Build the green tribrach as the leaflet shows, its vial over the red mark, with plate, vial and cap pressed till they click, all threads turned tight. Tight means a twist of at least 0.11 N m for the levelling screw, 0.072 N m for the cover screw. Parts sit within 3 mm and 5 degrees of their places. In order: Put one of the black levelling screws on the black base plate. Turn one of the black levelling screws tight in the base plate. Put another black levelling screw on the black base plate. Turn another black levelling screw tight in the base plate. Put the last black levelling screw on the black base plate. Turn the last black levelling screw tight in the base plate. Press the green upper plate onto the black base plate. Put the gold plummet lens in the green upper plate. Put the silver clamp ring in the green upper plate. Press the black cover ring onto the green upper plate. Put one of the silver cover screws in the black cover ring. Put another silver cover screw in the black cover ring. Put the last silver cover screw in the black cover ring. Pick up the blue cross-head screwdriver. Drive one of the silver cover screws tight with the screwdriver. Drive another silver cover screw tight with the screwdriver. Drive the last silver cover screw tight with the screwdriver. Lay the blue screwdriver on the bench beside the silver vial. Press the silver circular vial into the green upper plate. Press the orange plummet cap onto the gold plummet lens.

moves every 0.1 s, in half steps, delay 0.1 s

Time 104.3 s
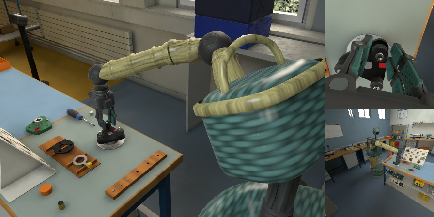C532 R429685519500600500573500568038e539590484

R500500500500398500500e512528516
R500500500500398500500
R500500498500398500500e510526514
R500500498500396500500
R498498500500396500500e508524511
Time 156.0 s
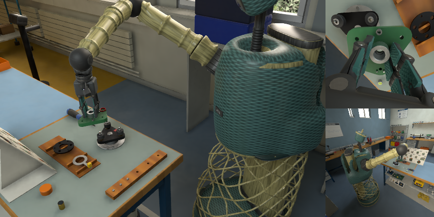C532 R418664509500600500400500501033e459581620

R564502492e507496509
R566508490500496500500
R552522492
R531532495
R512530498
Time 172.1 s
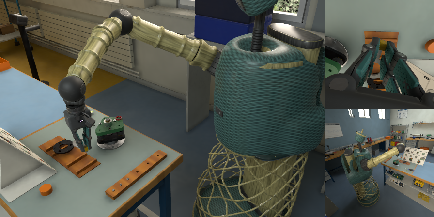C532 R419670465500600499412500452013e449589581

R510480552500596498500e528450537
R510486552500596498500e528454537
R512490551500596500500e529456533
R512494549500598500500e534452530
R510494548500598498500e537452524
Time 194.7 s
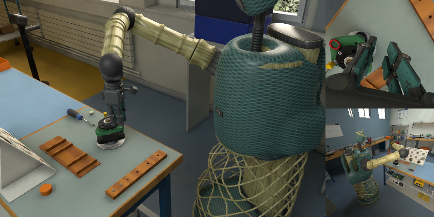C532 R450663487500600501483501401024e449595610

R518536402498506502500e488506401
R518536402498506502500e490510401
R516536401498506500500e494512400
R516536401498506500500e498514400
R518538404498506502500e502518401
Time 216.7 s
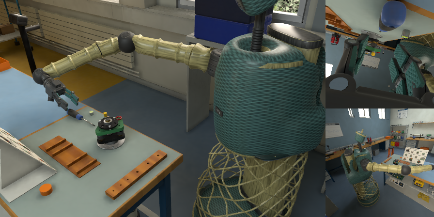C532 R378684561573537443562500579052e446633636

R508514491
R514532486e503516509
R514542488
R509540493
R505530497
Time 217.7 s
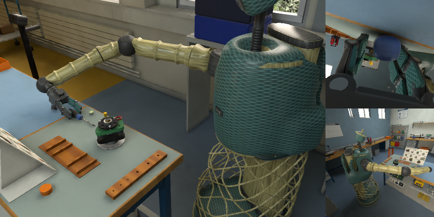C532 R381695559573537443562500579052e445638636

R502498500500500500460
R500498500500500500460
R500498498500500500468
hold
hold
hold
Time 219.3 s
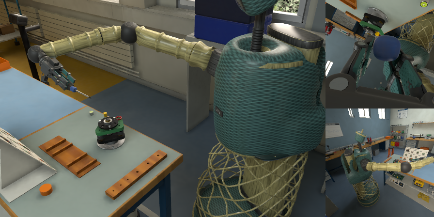C532 R381653559571544446549524584032e450621640

R535442485461460550500
R544458479461458550500
R551472476462454549500
R552484476464452545500
R551488476464450545500e511504522
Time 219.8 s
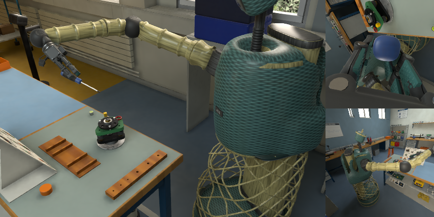C532 R392641554567559455492565575032e454616645

R551490476465448543500e509510520
R550490478467446541500
R548490477467444539500
R546490477470442536500
R546490477470440534500e500506502
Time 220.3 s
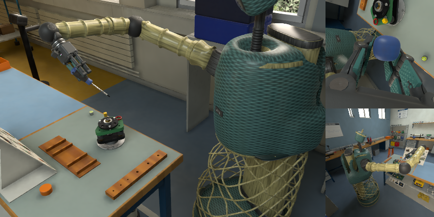C532 R407638547559574468431567526032e456616650

R546490477470440534500e496510499
R546492477473438532500
R543492474475436528500
R540490468475434526500
R537490461476432524500e492480474
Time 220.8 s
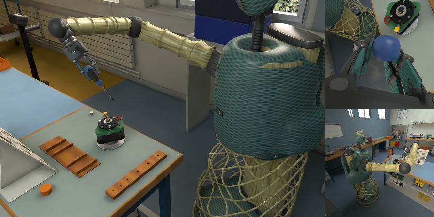C532 R418636541552583480416545469032e456617649

R533488459478430523500e497456469
R527488456480430521500e498446463
R524488451481430519500e499440457
R518490448481428515500e500436449
R515490448484428514500e503434444
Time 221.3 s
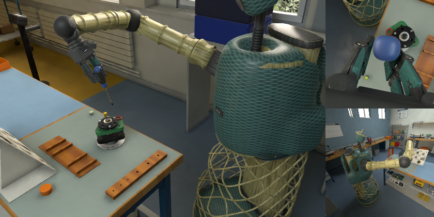C532 R426634528542591496457516411032e454602637

R515488446486428512500e504432438
R516486442486426510500e507432432
R516486438489424508500e510434429
R516488436491424507500e508442424
R519488430491426503500e509444416
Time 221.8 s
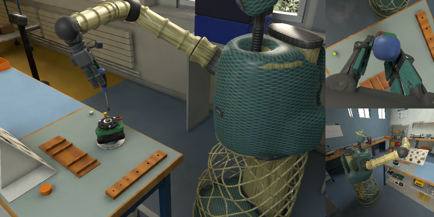C532 R430631513532594510519504402032e456587622

R520490426494428499500e504460414
R517498430496438499500
R516510440496452499500
R509520467498474498500
R504524490
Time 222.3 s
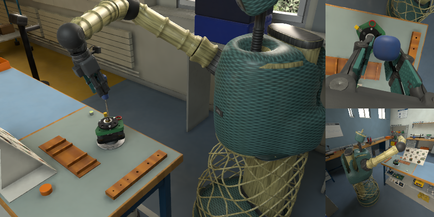C532 R434631496523595522569500428032e455579600

R500516500
hold
hold
hold
R498506498
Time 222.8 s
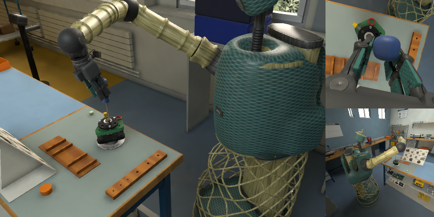C532 R434634495524595522570499428032e454581599

R500514500500500502500
R502514500
R502510500
R500510498
R500512500500504500500
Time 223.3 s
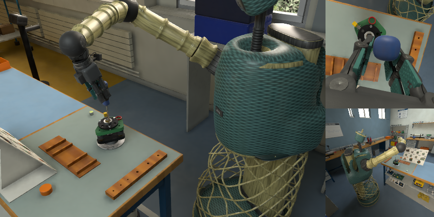C532 R434637495523595522570500428032e454581599

R500506502500522500500
R497508506500546500500e500506524
R496508512498576500500
R493508515498598498500
R499508518498606500500
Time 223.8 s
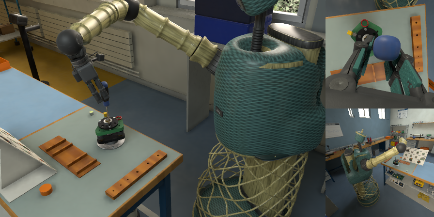C532 R433638497530595509532499405032e455581604

R501508516500608500500e531478572
R506508513502608500500e537474569
R506508513502608498500e546464564
R510508512502608498500e554456555
R513508510502606498500
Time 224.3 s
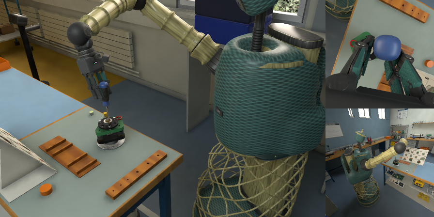C532 R434638501524595478435498424032e465574624

R515508507502602498500
R515508505503600496500
R516508501503598496500e580416483
R516508499503598496500
R517508495503596496500
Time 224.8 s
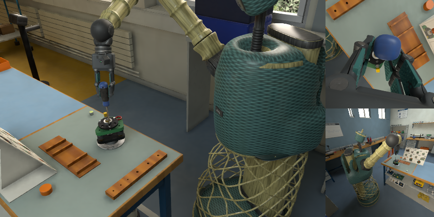C532 R438638502495594467400498509032e485555629

R515508492503592496500
R515508492501588496500
R511508492501586496500e600426381
R510506489501586496500e594442369
R506506487501584496500
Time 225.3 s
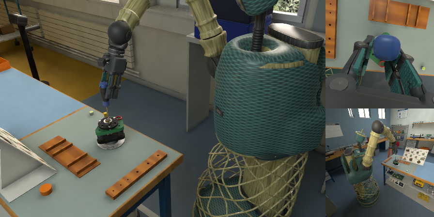C532 R441638501473594481441499581032e514529604

R504506486501584496500
R506506487500586498500
R502506486500588498500
R500506486500592498500e556512357
R496506487500596498500e533522372
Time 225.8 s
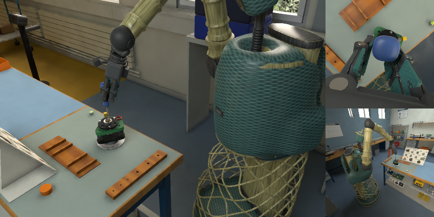C532 R442638497468595506519500598032e539522565

R492506489500596498500e502528403
R489506492500590498500e469524444
R493506495500574500500e453518478
R494506499500554500500e456510497
R498506500500528500500
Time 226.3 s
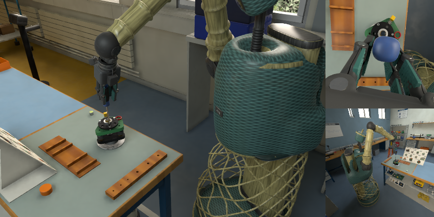C532 R440638494483595527585500552031e535528544

hold
hold
hold
R499494504500494498500e479496531
R497482506500486498500e469490556
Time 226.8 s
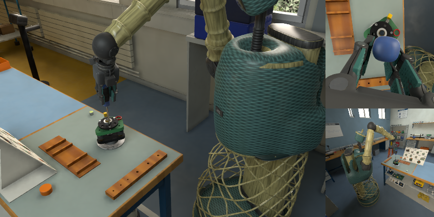C532 R440638494484595528586500551031e533528546

R499482506500470498500e478488561
R505488505500448500500e489486567
R509496508500420500500e487482593
R510498512500400500500e472486625
R508500515500398500500e457496641
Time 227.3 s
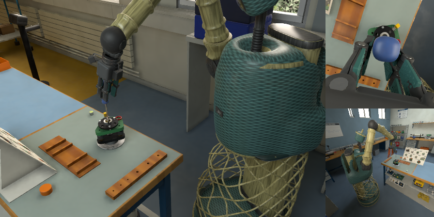C532 R440635496473595517551499586031e529525562

R503500517498400500500e442512645
R502500512500402500500e428528646
R500500514500406500500e416544642
R494502513500408498500e407562639
R492502511500408498500e400580632
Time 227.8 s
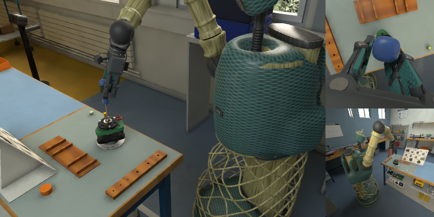C532 R441635500470595488460499592031e512530601

R492502511500406500500
R491500509500406500500
R487500506500408498500e407602576
R485502504500412498500e419592552
R488502502500418500500e439570527
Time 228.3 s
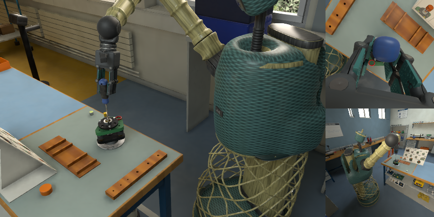C532 R438635503491595470404500527031e486554630

R490500498500424500500
R490500496500424500500
R489502494500414500500
R487500494500404500500e438560468
R489500490500400500500e441554454
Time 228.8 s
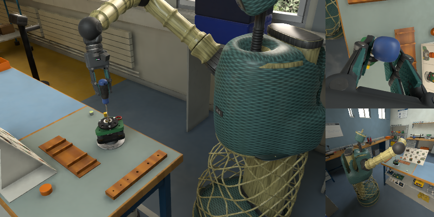C532 R435635502515595472414499449031e470572632

R492502487500398500500e447542439
R492500485500394500500e451534427
R495500481502390500500e457530418
R499500480502388500500e463524415
R504502478502390500500e472518421
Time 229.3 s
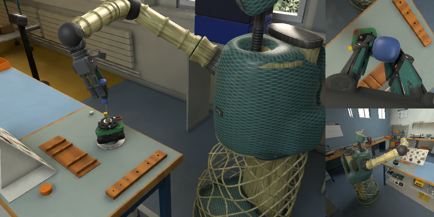C532 R432635499532595498498499400031e456583616

R507500483502410500500
R506500489502434500500e497492457
R503498494500462500500e504488476
hold
hold
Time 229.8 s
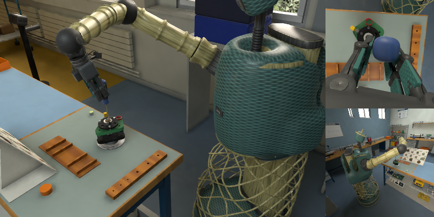C532 R433636496527595518558499418031e452585602

hold
R502500500500500502500
R504504501499500504500
R504506501
R502508498
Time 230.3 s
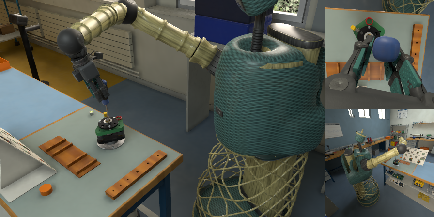C532 R434636496525595517558500418031e453585602

R500510498
R500510500500504500500
R500506502500524500500
R499504506500550500500
R498506510500580500500e512492549
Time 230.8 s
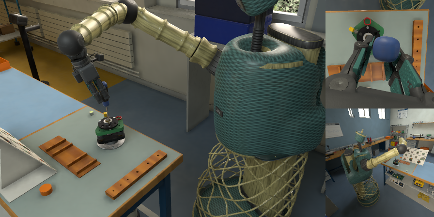C532 R433638496527595514546500411031e453585603

R500506514500602500500e520488566
R502506514500610500500e529482574
R504506515500610500500e537474573
R506506511502608500500e544466568
R511506510502606500500e549460559
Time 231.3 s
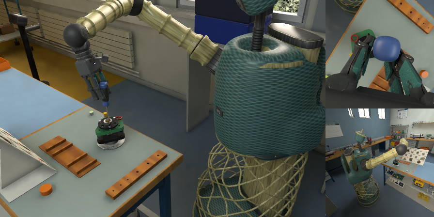C532 R434638500525595483445499417031e462578624

R513506508502604500500
R511506510500600498500
R511506506501598496500
R512506502503598496500e567426497
R514506498503596496500e573416475
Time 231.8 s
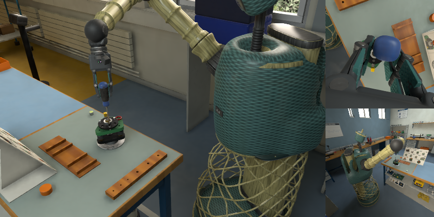C532 R437638502503595468401499488031e476565632

R515506496503596496500e583406453
R515506496501596496500e593400428
R515506492500596498500e598402406
R514506488502594498500
R508504489501592496500
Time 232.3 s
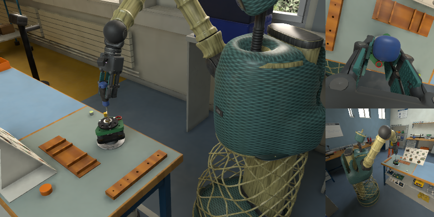C532 R440638501477595478430500571031e500539617

R506504487501592496500
R506504487500592498500e588454356
R505504485500596500500e581470353
R498504486500598498500
R494504485500602498500
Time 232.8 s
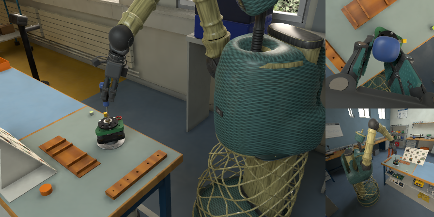C532 R441638498471595506520500598031e529523572

R492504489500608500500e548514352
R492504489502604502500e523522382
R493504491502584502500e483520443
R494500497500554502500e464512494
R497490504498518502500
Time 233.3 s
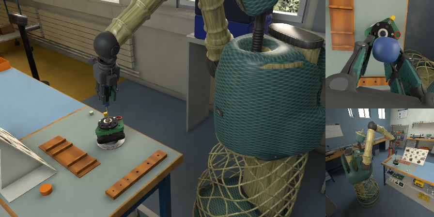C532 R439638495485595527585499552031e530528550

R503482505498488502500e497492530
R508482503500464502500e499488542
R508492501502440500500e491486565
R506498511500414500500e477488602
R508500515500398500500e462492632
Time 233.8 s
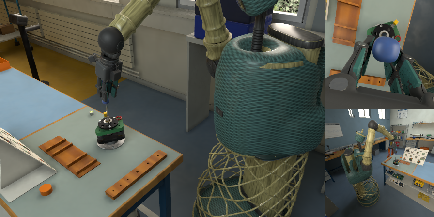C532 R440635496474595517555500584031e528524566

R508498515500394500500e446504643
R504500515500396500500e432522647
R498502514500400498500e419540647
R496500514500402498500e408556643
R496500514500404500500e401574636
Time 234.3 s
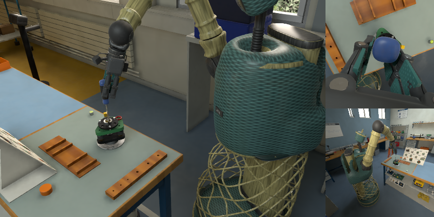C532 R441635500472595488460500592031e508532606

R492502511500404500500
R489502508500404498500
R487500506500404498500
R489500504500408500500
R489502502500416500500
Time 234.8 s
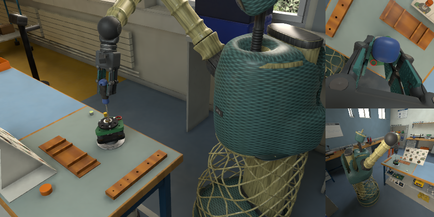C532 R439635502490595472405500533031e488552628

R490500500500424500500
R490500498500426500500
R486500496500416498500
R485502493500406498500
R487502490500402500500e442554460
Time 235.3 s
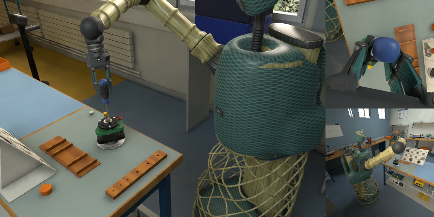C532 R435635502516595474415500448031e468573630

R490500488500400500500e446548449
R494500487500396500500e452538435
R497500481502392500500e457532426
R497500479502388500500e462526421
R501502480502388500500e470520422
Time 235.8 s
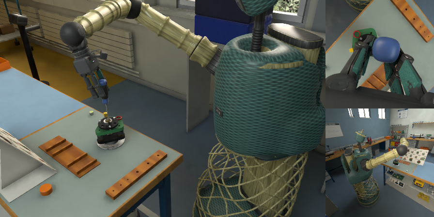C532 R433635499531595500500500400031e455584613

R505502483502400500500e478514436
R506500489500422500500e496492453
R505498493500452500500e511472469
R507498497500480502500e510480485
R504498499
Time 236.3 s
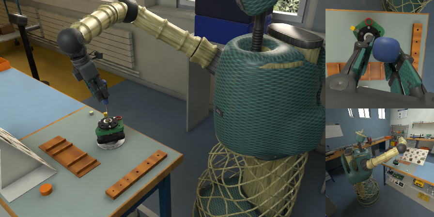C532 R434636496525595517558500418031e454582602

R500500500500500500500
hold
R500502498
R502508500
R502514500
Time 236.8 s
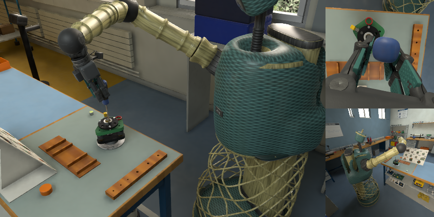C532 R434636496525595517558500418031e454582602

R500514500
R500508500500514500500
R499506504500536500500
R500506510498564502500
R497506516498594500500e517488557
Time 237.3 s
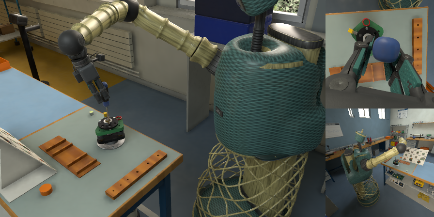C532 R434638497528595512541500409031e454582604

R500506514500608500500e524484567
R502506512502610500500e534476566
R506506511502610500500e542468564
R506506511502608498500e547460558
R509506509502604498500e553454549
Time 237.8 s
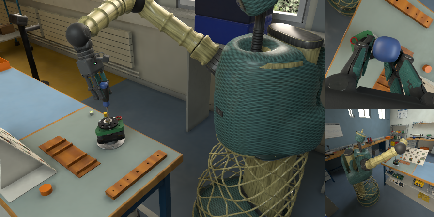C532 R434638501523595480436499423031e465574625

R511506508502600498500
R514506504502600498500
R514506502502600498500
R516506503500600498500e578414480
R514506498500600498500e586406457
